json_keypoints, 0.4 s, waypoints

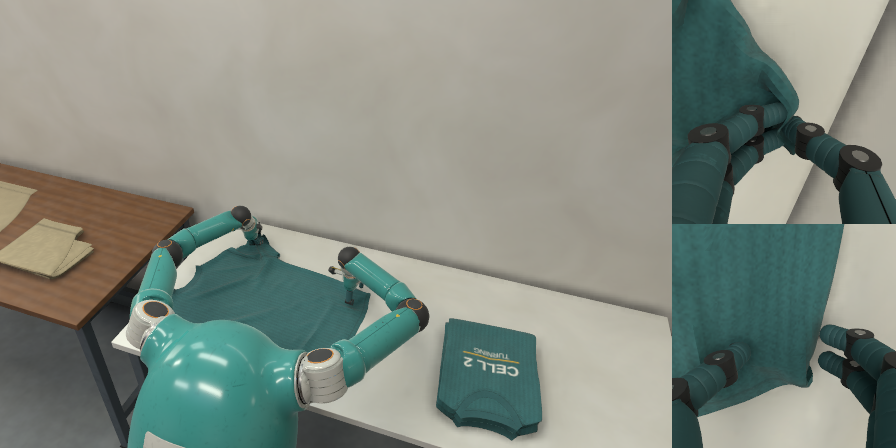R 631 -157 30, 34 -1 -94, 94 -4 34, 53, tips 0 -35 146, 12 35 147, -12 35 147. L 784 278 47, 57 4 -82, 79 24 56, 0, tips 0 7 146, 12 -5 147, -12 -5 147. Base. Camera -663 -497 1319, 76 24 -60, 32 -95 2
{"right": {"points": [589.8, -156.0, 143.0, 596.3, -156.0, 17.8, 664.7, -158.6, 42.5], "thumb": [0.0, -35.0, 145.5], "index": [11.5, 35.1, 146.6], "middle": [-11.5, 34.8, 146.6]}, "left": {"points": [715.4, 273.8, 145.8, 791.5, 280.9, 52.8, 775.6, 276.1, 41.6], "thumb": [0.0, 6.8, 146.5], "index": [11.5, -5.0, 146.5], "middle": [-11.5, -5.4, 147.0]}, "base": [0.0, 0.0, 0.000]}

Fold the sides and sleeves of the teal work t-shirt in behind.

{"right": {"points": [575.8, -155.8, 200.4, 548.3, -154.6, 62.6, 685.5, -159.9, 112.7], "thumb": [0.0, -73.3, 145.6], "index": [11.5, 72.0, 147.1], "middle": [-11.5, 72.2, 147.0]}, "left": {"points": [715.7, 273.4, 145.8, 791.8, 280.4, 52.8, 776.0, 275.7, 41.6], "thumb": [0.0, -11.4, 137.0], "index": [11.5, 7.3, 140.6], "middle": [-11.5, 7.7, 141.2]}, "base": [0.0, 0.1, 0.000]}
